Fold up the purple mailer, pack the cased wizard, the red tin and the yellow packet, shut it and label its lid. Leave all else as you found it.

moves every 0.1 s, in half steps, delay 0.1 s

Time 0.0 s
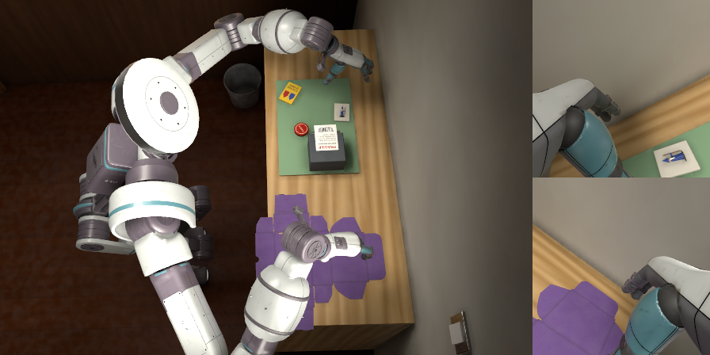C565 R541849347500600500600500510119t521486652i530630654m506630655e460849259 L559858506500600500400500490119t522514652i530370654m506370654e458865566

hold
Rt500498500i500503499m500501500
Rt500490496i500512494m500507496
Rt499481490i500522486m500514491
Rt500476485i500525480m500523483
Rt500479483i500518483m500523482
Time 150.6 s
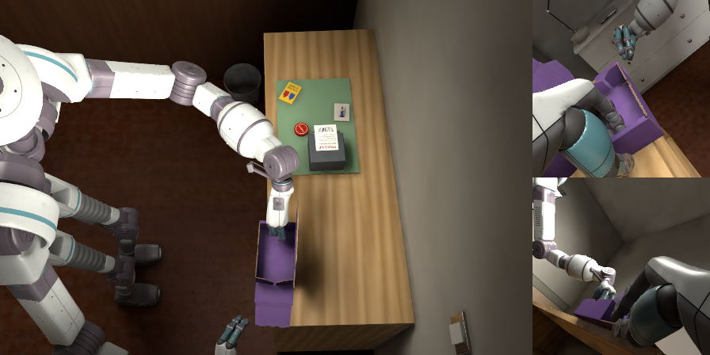C565 R466899307542529586502405531000t521550653i530565654m506563654e350875290 L497885382508600499507500600027t522466653i530419654m506418654e423838490

Lt500498500i500503500m500505500
L500502500t500499501i500503501
Li500504500m500505500
L500504500t500497500i500504500m500505500
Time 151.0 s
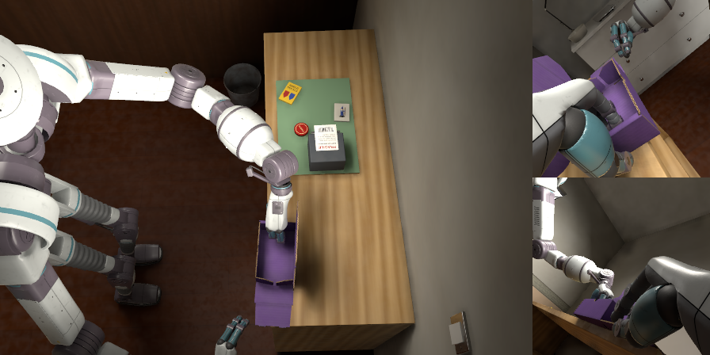C565 R466899307542529586502405531000t521550653i530565654m506563654e350875290 L497888381508600499507500600020t522463653i530422654m506423654e422840489

Rt501503500i499497500 L500508500t500496500i500505500m500505500
L500516500t500496500i500504500m500505500
Ri499496499 L498522500t500496500i500505500m500505500
Rt501502499i500497499 L498532502502500500500t500501500i500505500m500505500
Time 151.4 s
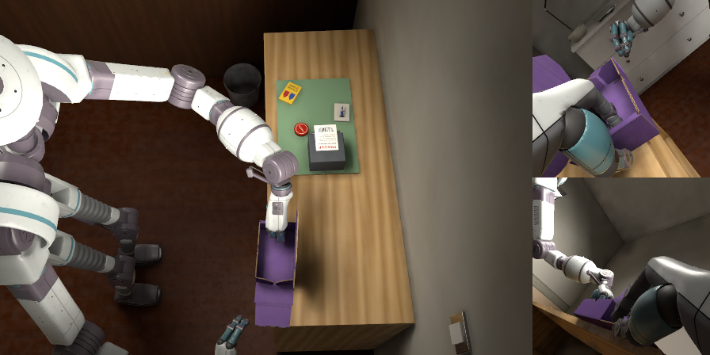C565 R466899307542529586502405531000t521550653i530565655m506564654e350875290 L497889381509600499508501600012t522460653i530427655m506428654e422840489

Rt501502499i500498499 L501536504m500505500
Li500505500m500504500
Rt501503499 L501536508i501505500
Lt500493498i500501499m500501499
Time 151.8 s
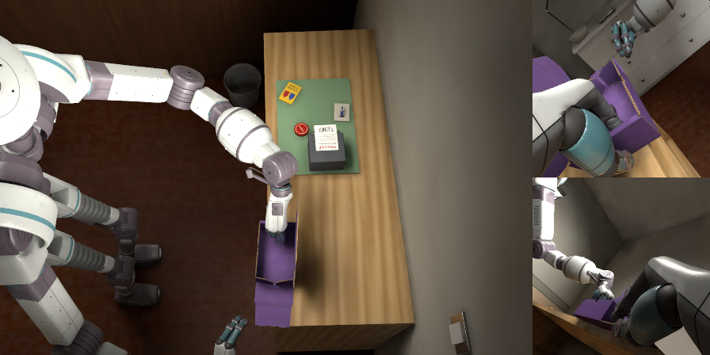C565 R465899307542529586502405531000t521550653i530565655m506564654e350875290 L497889380509600498507502600010t521464654i529432654m506434655e422841488

Lt501483496i500506497m500503498
R506504499i500497499 Lt502474492i500512494m500506496
R511528494 Lt503472491i500515494m500507497
R517554490
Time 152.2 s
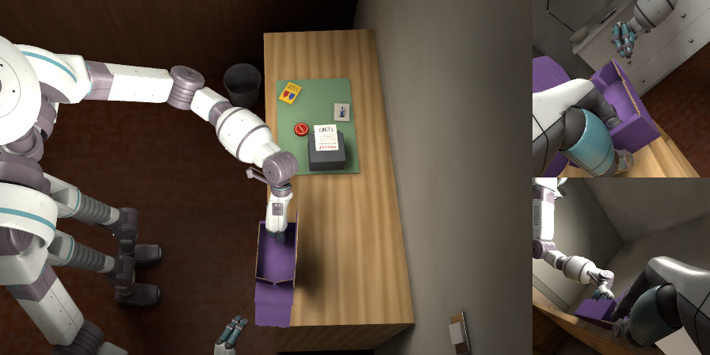C565 R465899307542529586502405531000t521550653i530565655m506564654e350875290 L497889380508600497507502600006t521461653i529433654m506436654e422841488

R525558489 Lm501507497
R535542491
R544520494
R546504498
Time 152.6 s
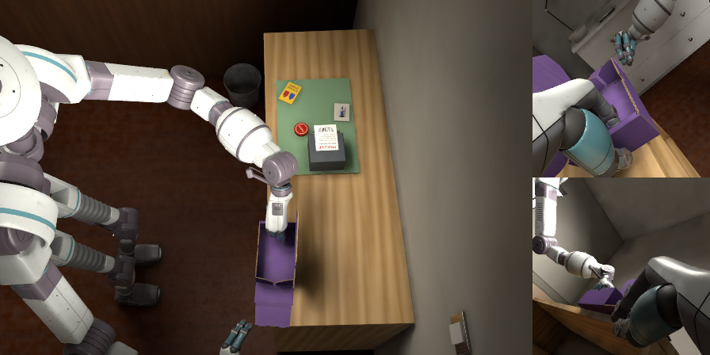C565 R469909305542528586502405530000t521550653i530565655m506564654e360874291 L497889380509600498507501600004t521460653i530436653m506436654e422841488

R535480503
R518458512e479502493
R504444514496502501500
R502442512494502501500
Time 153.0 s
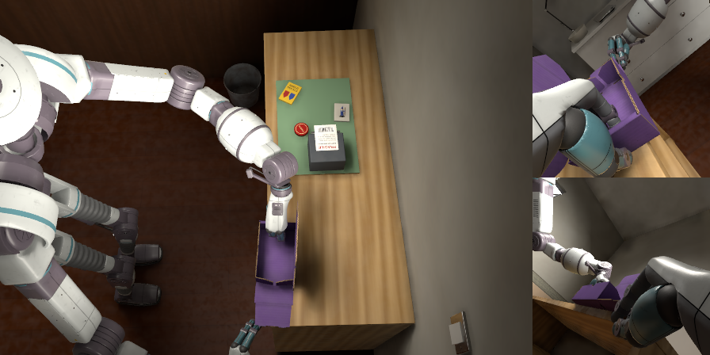C565 R475905305542529586502405531000t521550653i530565655m506564654e365873291 L497889380509600498507501600004t521460653i530436653m506436654e422841488

R504442512492500501500
R506444511490500501500
R512446514486500500500
R519450518484500500500i500498499
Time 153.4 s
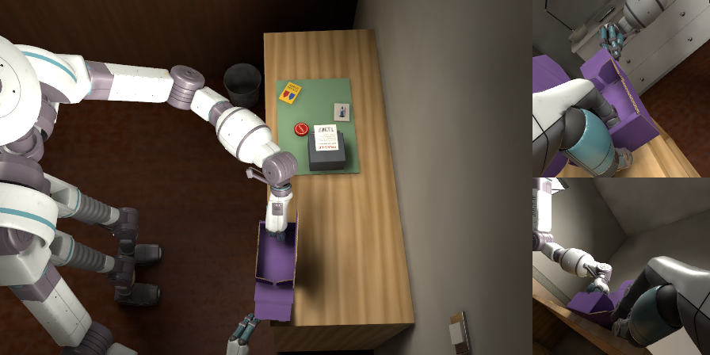C565 R475894308542534584503407537000t521550653i530565655m506563654e357873288 L497889380509600498507501600004t521460653i530436653m506436654e422841488

R533452520482500500500
R539462519482500502500
R530478512488500502500
hold
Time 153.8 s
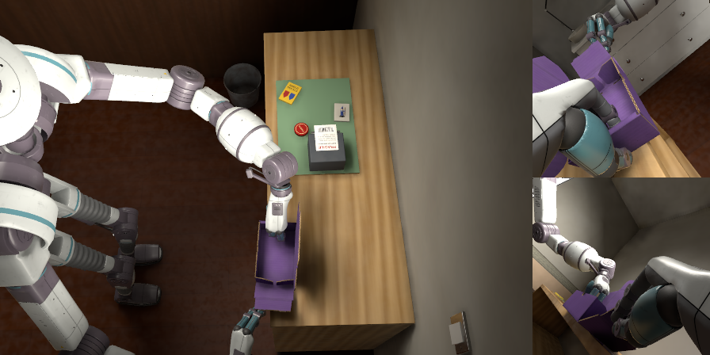C565 R481884312542546578503413549000t521550653i530565655m506563654e357871284 L497889380509600498507501600004t521460653i530436653m506436654e422841488

hold
hold
hold
hold
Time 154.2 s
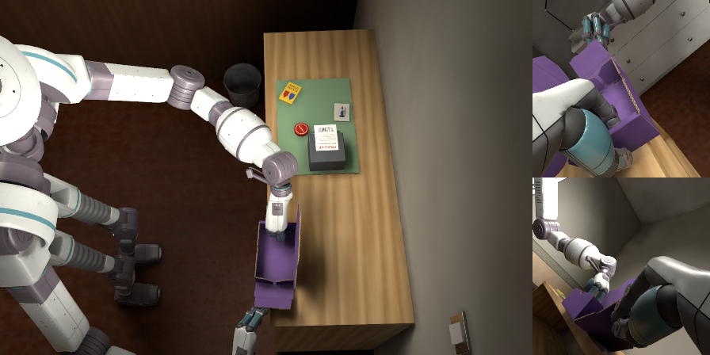C565 R481883312542546578503413550000t521550653i530565655m506563654e357871284 L497889380509600498507501600004t521460653i530436653m506436654e422841488

hold
R506504501
R508504501e501496494
hold
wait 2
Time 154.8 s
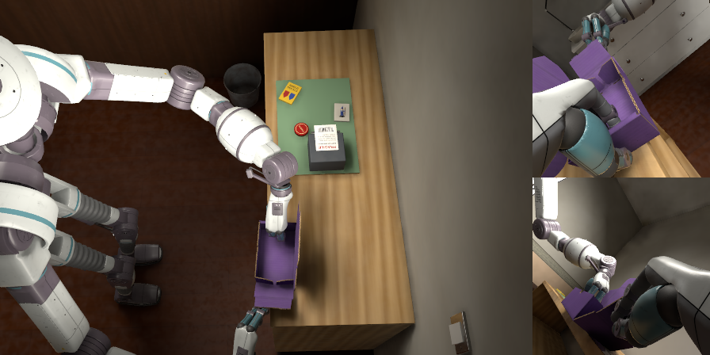C565 R482883312542546578503413550000t521550653i530565655m506563654e358871283 L497889380509600498507501600004t521460653i530436653m506436654e422841488

R517494508494500501500
R530484516490500501500
R535476519490500501500
R528480516490500501500
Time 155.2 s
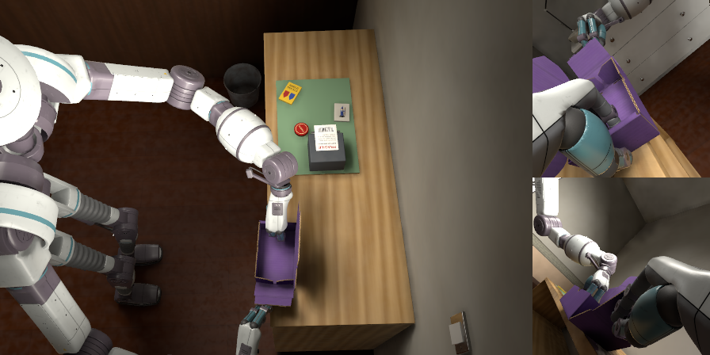C565 R485881314542550576504415553000t521550653i530565655m506563654e359870283 L497889380509600498507501600004t521460653i530436653m506436654e422841488

R520486511t500501499i500500499m500502500
R513492508496500501500t500499500i500501500m500503500
R509496509496500503500t500494500i500506500m500507500
R511494509496498503500t500497501i499502500m500505501
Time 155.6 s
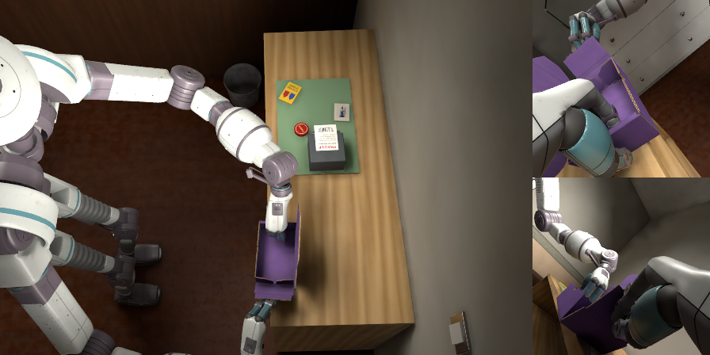C565 R488878316541553574504418557000t521550653i530566655m506565654e362869282 L497889380509600498507501600004t521460653i530436653m506436654e422841488

R512492511496498503500t501495501i499505500m500508501
R512490514t501498500i500502500
R511488523496498503500t500495500i500505500m500509501
R512486531496496503500t500493500i500507500m500511501
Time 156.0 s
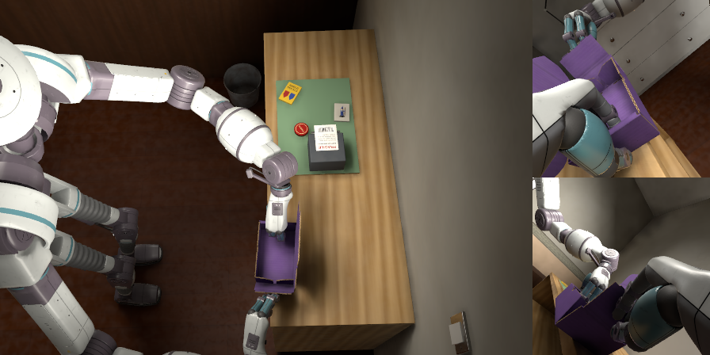C565 R490876318540555573504419559006t522545653i530571655m506572654e363868281 L497889380509600498508501600004t521460653i530436653m506436654e422841488

R514484541494496503500m500511500
R514488546496496503500m500508500
R515494548498498502500
R514502544i500502500m500499500
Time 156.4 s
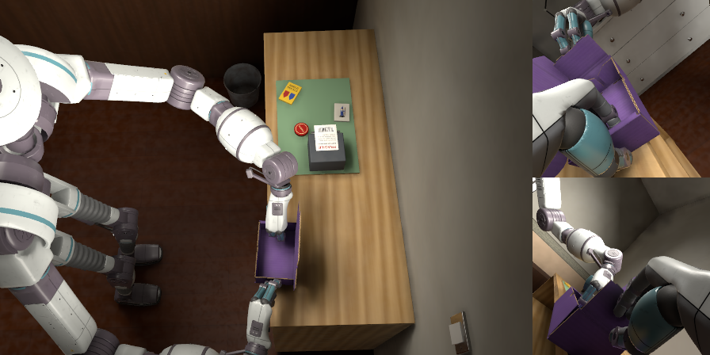C565 R491873327537558573504421561021t521538653i530577654m506584654e366868282 L497889380509600498508501600004t521460653i530436653m506436654e422841488

R511512539498498502500m500495500e507502507
R509518535495496505500m500494500
R510520527483494508500
R509522521471494510500i501502501
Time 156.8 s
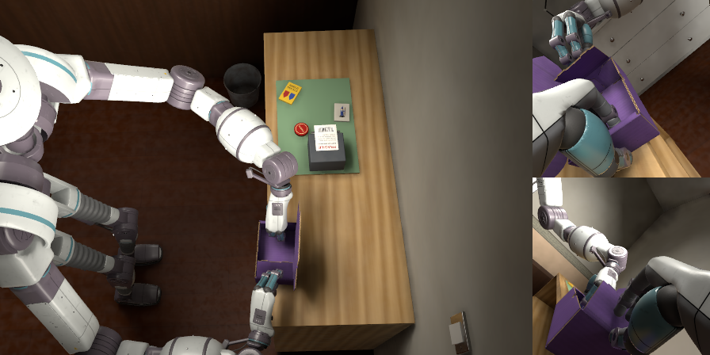C565 R493875334534561572505423563020t521538653i529577654m506579655e368868283 L497889380509600498507501600004t521460653i530436653m506436654e422841488

R508518515463494509500
R508518513463494511500
R508516511463494511500
R507516509463494511500i500499500
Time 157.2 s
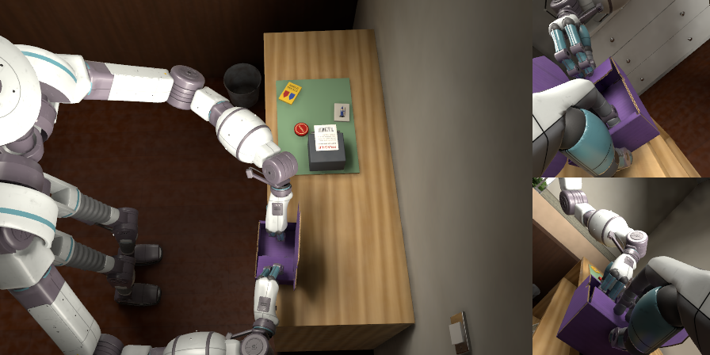C565 R493878337526579556506441580020t521538653i530580655m506578654e372863277 L497889380509600498507501600004t521460653i530436653m506436654e422841488

R506516511461496511500
R505516509461496513500
R505514509463498513500i499499500
R507518509463498511500t500499500
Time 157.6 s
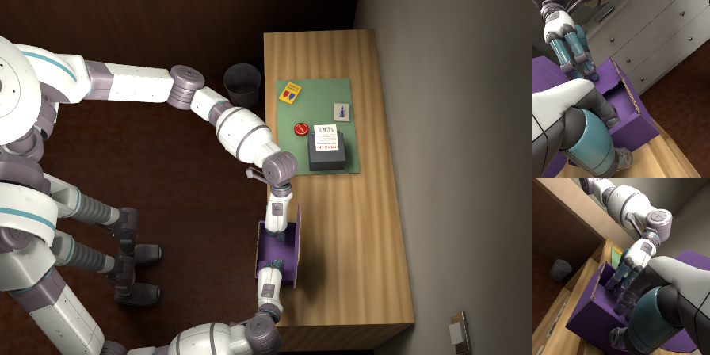C565 R493881337518592534507465593020t521538653i530579655m506578655e379856271 L497889380509600498507501600004t521460653i530436653m506435654e422841488

R508520511463498511500m500501500
R507520509461498511500t500499500i500499500
R507526509463500509500t500498500i500500499m500502500
R505530509467500507500t500499500m500502500
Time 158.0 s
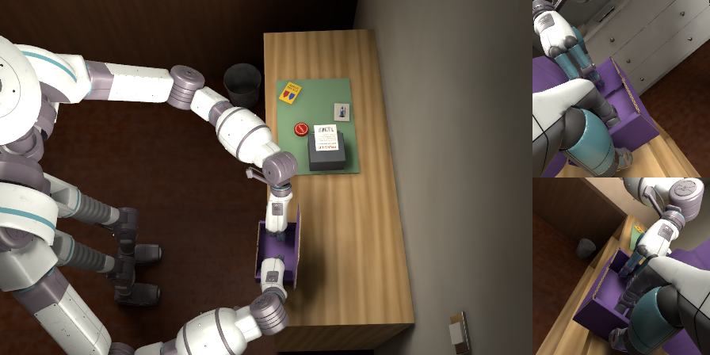C565 R494884338511599508508491599022t521537653i529580655m506579655e387850269 L497889380509600498507501600004t521460653i530436653m506435654e422841488

R505524505478500505500
Ri501500500
Rm500499500
Rm500499500
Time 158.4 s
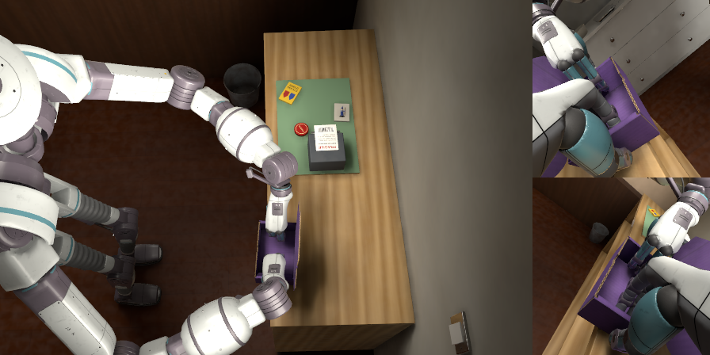C565 R494887339508600496508504600025t521536653i530581654m506581655e392848270 L497889380509600498508501600004t521460653i530436653m506436654e422841488

Ri500499500
Rt500504500i500501500
R504506497t500506500
R505508495
R505510495t501504498i499496499m500497499
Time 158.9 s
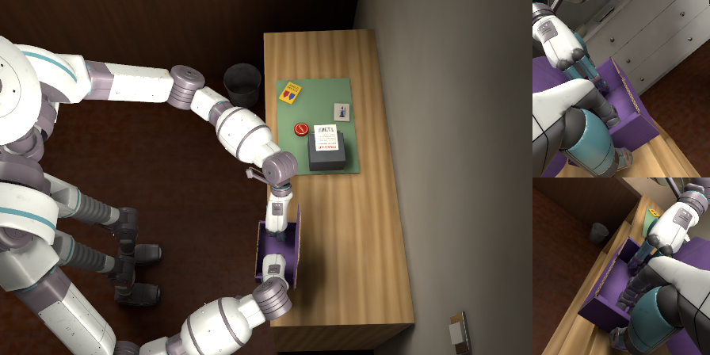C565 R494887338508600496508503600022t521539654i530582655m506581655e392848270 L497889380509600498508501600004t521460653i530436653m506436654e422841488

R505510495504500499500t501512496i499489498m500494498
R505508493514500498500t502520493i499484496m500491497
R505508489522500499500t502522493i500484495m500491497
R505508489524500499500i500485495
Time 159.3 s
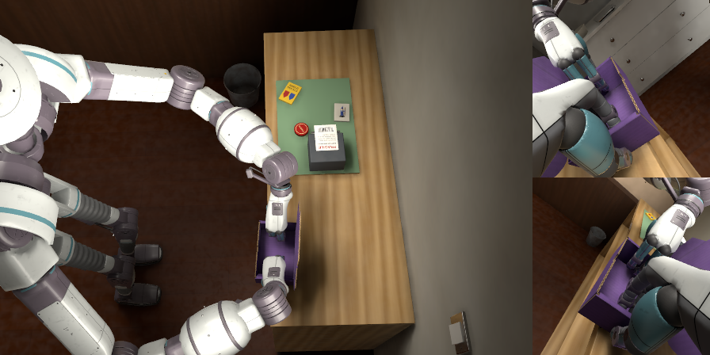C565 R494888338509600502507497600017t521541652i530579654m506579654e390848270 L497889380509600498508501600004t521460653i530436653m506436654e422841488

R505506489524500499500m501491497
R503506492526500498500
R503506495520500499500t502517494i499487496m501493497
R504504501512500498500m500495498
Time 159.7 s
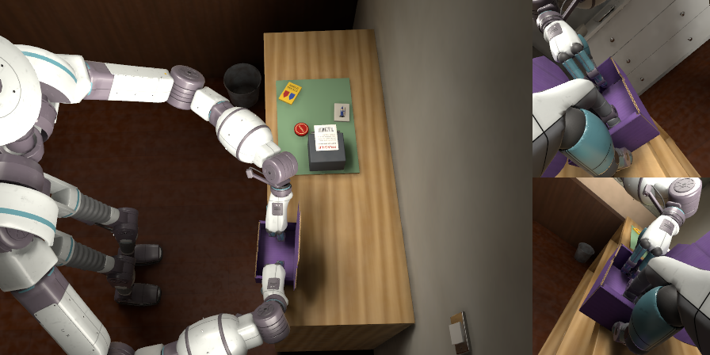C565 R494888336510598519507480598005t521548651i530573653m506574653e386851270 L497889380509600498508501600004t521460653i530436653m506436654e422841488

R505504505498500500500t502515495
R503506508486500502500i500490497
R505510509478500503500
R505512509476500503500
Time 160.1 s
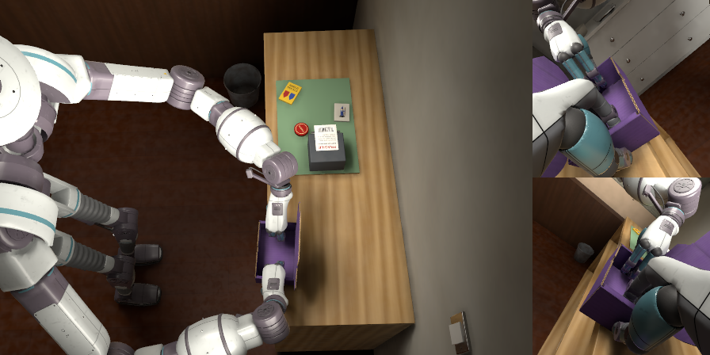C565 R494888336510598515508484598004t521548651i529572653m506573653e386851270 L497889380509600499507501600004t521460653i530436653m506436654e422841488

R503516510478500503500
R503520510480500503500
R503526510480500503500
R503530510482500502500
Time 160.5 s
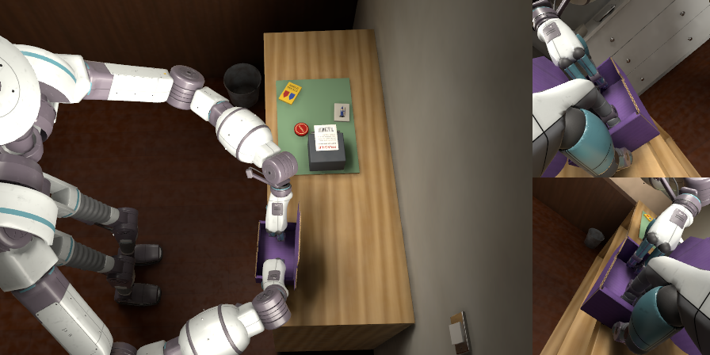C565 R494889337509600500508499600004t521548651i529572653m506573652e389848270 L497889380509600498507501600004t521460653i530436653m506436654e422841488

R503530508486500502500t503517494
R505526505
hold
hold
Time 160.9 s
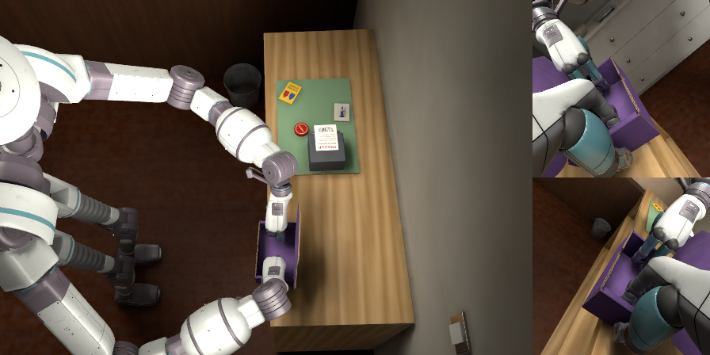C565 R494890337509599493508507599004t521547651i529571653m506572652e391847270 L497889380509600498507501600004t521460653i530436653m506436654e422841488

R505506503 L501516504
R505492503498498502500 L499500504
R508490503498494502500 L497494505502496500500
R510490503500490500500t503519493i500490496m500495499 L494490503500492500500
R508496503500488500500 L490492501500488500500
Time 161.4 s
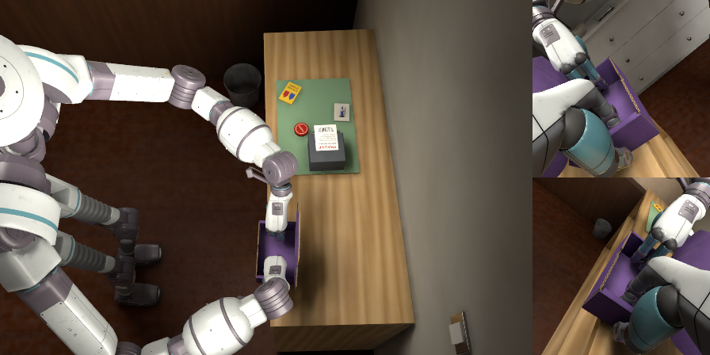C565 R495889337508599492506507600004t521547651i529572653m506573652e393847270 L497889381509600499506500600004t522459653i530435653m506435654e422841489

R506500501500488500500 L488498500500486500500
R504504499 L492504499
R502504500500496500500 L498504498500496500500
hold
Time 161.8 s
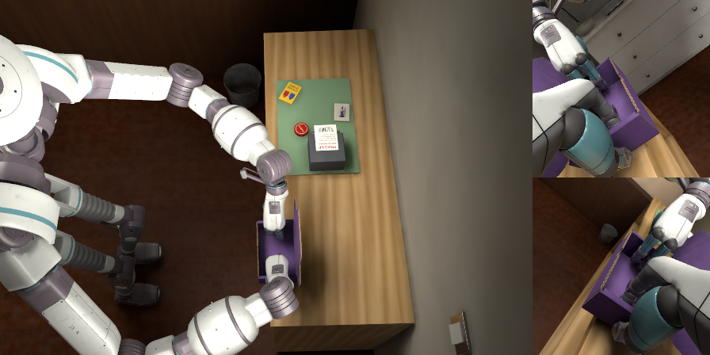C565 R496888337509599493499507600004t521547652i530571653m506572653e396846271 L495888381509600500499500600004t522459653i530435653m506435654e420842491

hold
hold
B504500500
B515500500
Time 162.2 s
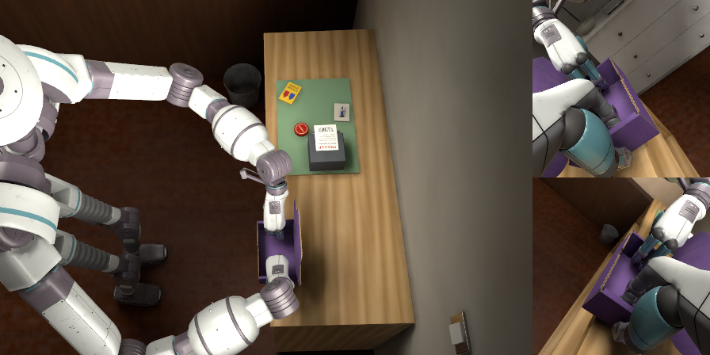C565 R496888337510599494498507600004t521547652i530571653m506572653e396846271 L495888381509600500498500600004t522459653i530435653m506435654e420841491

B531500500
B546500500
B556500499
B560500499
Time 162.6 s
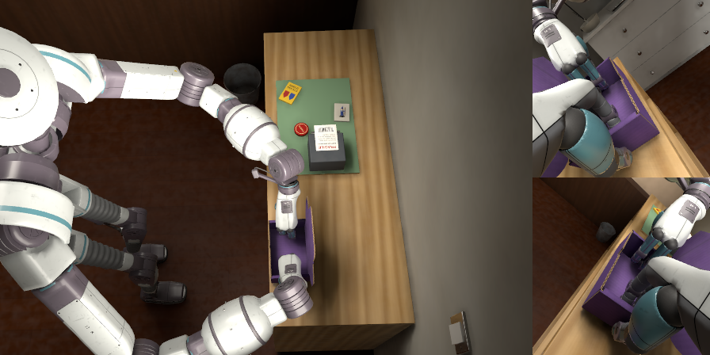C565 R509887337510599494498507600004t521547652i530571653m506572653e406846271 L508887381509600500498500600004t522459653i530435653m506435654e430841492

B557500499
B548500500
B535500500
B518500500
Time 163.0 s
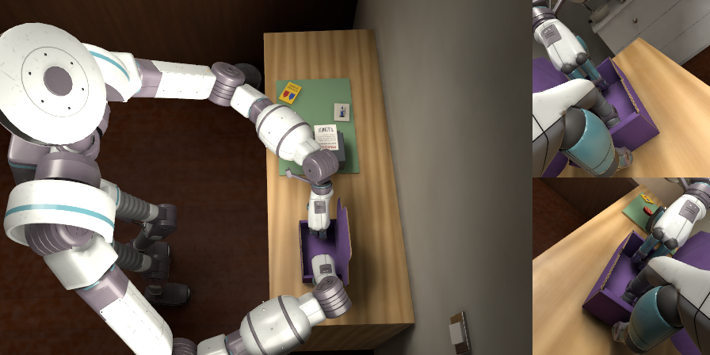C565 R532889337509599494498507600004t521547652i530571653m506572653e429846272 L531888381508600500499500600004t522459653i530435653m506435654e453841492

hold
hold
hold
hold
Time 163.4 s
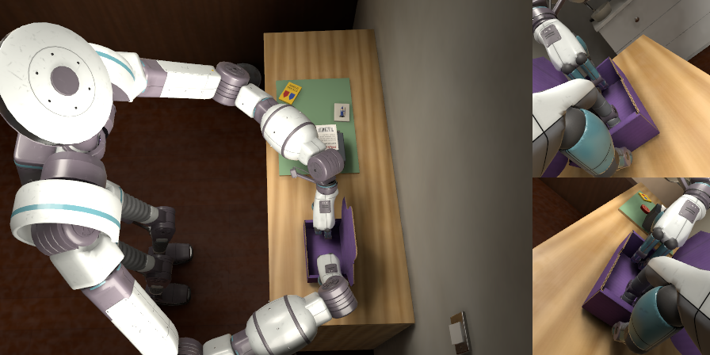C565 R534888337509599494498507600004t521547652i530571653m506572653e433846272 L533888381509600500499500600004t522459653i530435653m506435654e458842492

hold
Rm500494497
hold
hold
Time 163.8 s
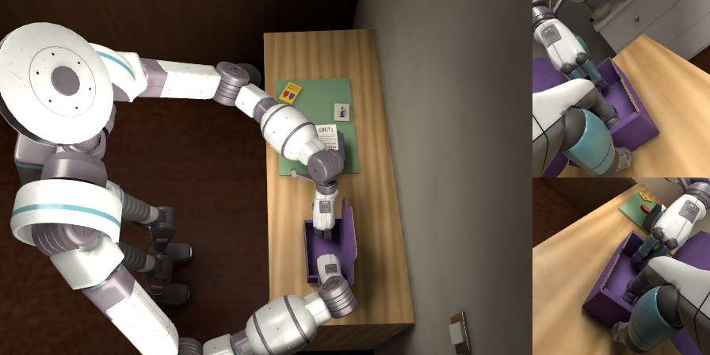C565 R534888337509599494498507600004t521547652i530571653m506572653e433846272 L533888381509600500499500600004t522459653i530435653m506435654e458842492

R498500500
hold
hold
R500508500 L500508500
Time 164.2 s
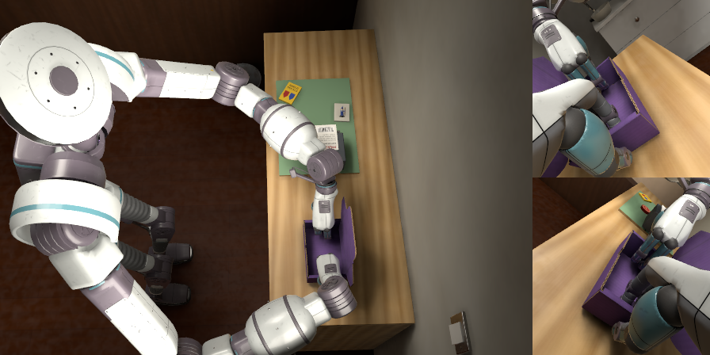C565 R534888337509599493498507600004t521547652i530571653m506572652e433846272 L533888381509600500499500600004t522459653i530435653m506435654e458842492

R500510500t502513496i500493498m501496499 L500510500t501484495i499508497m500505498
Rt500503499i500498499m500499499 L500510500t500496499i500502499m500501499
R500502500t500499500i500501500m500501500 Lt500501500i500499500m500499500
L500502500
